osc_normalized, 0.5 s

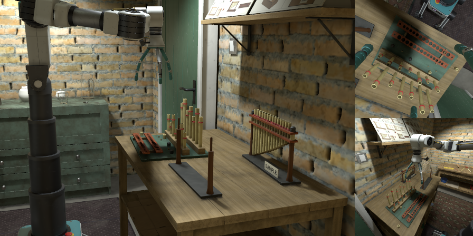R 516 -59 1143, 0 0 -100, 0 100 0, 175, tips 0 -96 200, 83 48 200, -83 48 200. Base. Camera 133 -1831 1333, 26 94 -20, 96 -26 1

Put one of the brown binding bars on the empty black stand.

[0.014, 0.029, -0.005, -0.006, 0.003, 0.000, -1.00, 0.000, 0.000, 0.000, 0.000, 0.000, 0.000, 0.000, 0.000, 0.000, 0.427, 0.158, -0.001]
